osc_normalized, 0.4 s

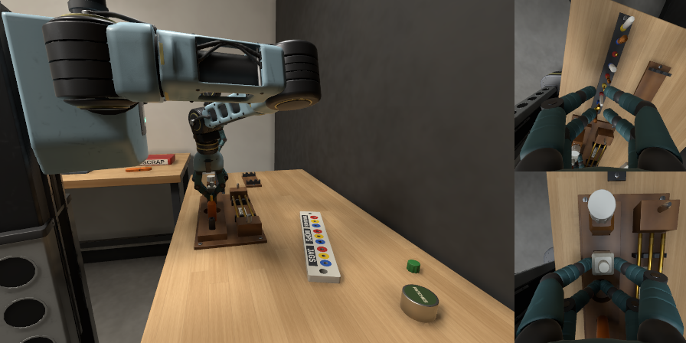R 289 82 66, 6 22 -97, 96 -28 0, 22, tips 19 -16 130, 19 23 131, -19 6 130, -19 -5 130. L 384 361 150, 0 0 -100, 100 0 0, 10, tips 19 13 131, 19 -13 130, -19 -13 131, -19 13 131. Base. Camera 105 -625 309, 42 87 -25, 90 -43 -1

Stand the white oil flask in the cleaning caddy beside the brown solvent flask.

[0.001, -0.002, -0.027, 0.000, 0.000, 0.000, 0.87, 0.000, 0.000, 0.000, 0.000, 0.000, 0.000, 0.000, 0.000, 0.000, 0.000, 0.000, 0.000, 0.000, 0.000, 0.000, 0.000, 0.000, 0.000, 0.82, 0.000, 0.000, 0.000, 0.000, 0.000, 0.000, 0.000, 0.000, 0.000, 0.000, 0.000, 0.000, 0.000, 0.000, 0.000]
